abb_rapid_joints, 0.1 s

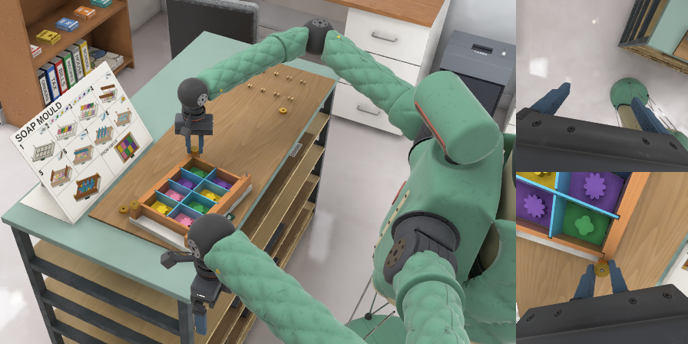R joints 97 38 -94 102 -85 89 134, 775 -110 83, 0 0 -100, 94 34 0, 25. L joints 24 116 -8 128 119 -88 31, 467 510 263, 0 0 -100, 0 -100 0, 110. Torso joints 515. Base. Camera 202 1159 1289, 20 -70 -68, -95 -32 5
T_ROB_R: MoveAbsJ [97.3,37.9,-94.1,102.2,-84.5,89.0,133.9], vmax, fine, tool0;
T_ROB_R: g_MoveTo 25.0;
T_ROB_L: MoveAbsJ [23.8,115.6,-8.2,128.0,118.8,-88.5,30.5], vmax, fine, tool0;
T_ROB_L: g_MoveTo 110.0;
Set_torso [515.0];
Set_base [0.0,0.0,0.0];

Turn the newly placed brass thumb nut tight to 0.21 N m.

T_ROB_R: MoveAbsJ [98.2,37.8,-95.3,102.1,-84.0,88.2,156.8], vmax, fine, tool0;
T_ROB_R: g_MoveTo 35.0;
T_ROB_L: MoveAbsJ [23.7,115.6,-8.2,128.1,118.8,-88.4,30.5], vmax, fine, tool0;
Set_base [0.0,0.1,0.0];
